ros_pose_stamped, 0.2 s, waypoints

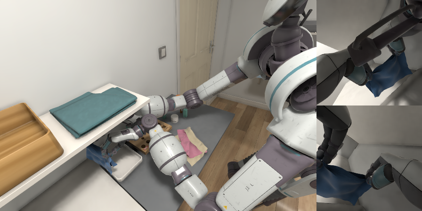R 916 174 164, 46 47 -76, 54 53 65, 0, tips 22 56 150, 31 68 154, 5 65 153. L 771 232 165, 46 48 -75, -53 -54 -66, 0, tips 20 -50 151, 26 -70 154, 7 -70 153. Base. Camera 358 603 755, 27 -78 -57, -96 -27 -9
right_pose: {position: {x: 0.9163, y: 0.1737, z: 0.1639}, orientation: {x: 0.362, y: 0.864, z: 0.324, w: 0.130}}
right_gripper: {position: 0.0000}
right_thumb: {thumb_x: 0.0217, thumb_y: 0.0560, thumb_z: 0.1505}
right_index: {index_x: 0.0314, index_y: 0.0680, index_z: 0.1544}
right_middle: {middle_x: 0.0052, middle_y: 0.0649, middle_z: 0.1531}
left_pose: {position: {x: 0.7714, y: 0.2323, z: 0.1649}, orientation: {x: -0.867, y: 0.352, z: -0.130, w: 0.328}}
left_gripper: {position: 0.0000}
left_thumb: {thumb_x: 0.0204, thumb_y: -0.0503, thumb_z: 0.1512}
left_index: {index_x: 0.0260, index_y: -0.0704, index_z: 0.1539}
left_middle: {middle_x: 0.0066, middle_y: -0.0697, middle_z: 0.1529}
base: {forward: 0.0000, left: 0.0000, turn_left: 0.000}

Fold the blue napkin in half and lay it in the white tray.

right_pose: {position: {x: 0.9183, y: 0.1738, z: 0.1505}, orientation: {x: 0.364, y: 0.869, z: 0.311, w: 0.126}}
right_thumb: {thumb_x: 0.0260, thumb_y: 0.0842, thumb_z: 0.1360}
right_index: {index_x: 0.0290, index_y: 0.0448, index_z: 0.1434}
right_middle: {middle_x: 0.0061, middle_y: 0.0561, middle_z: 0.1479}
left_pose: {position: {x: 0.7734, y: 0.2326, z: 0.1514}, orientation: {x: -0.872, y: 0.355, z: -0.124, w: 0.313}}
left_thumb: {thumb_x: 0.0258, thumb_y: -0.0810, thumb_z: 0.1363}
left_index: {index_x: 0.0288, index_y: -0.0476, index_z: 0.1439}
left_middle: {middle_x: 0.0069, middle_y: -0.0595, middle_z: 0.1481}
base: {forward: -0.0002, left: 0.0000, turn_left: 0.000}
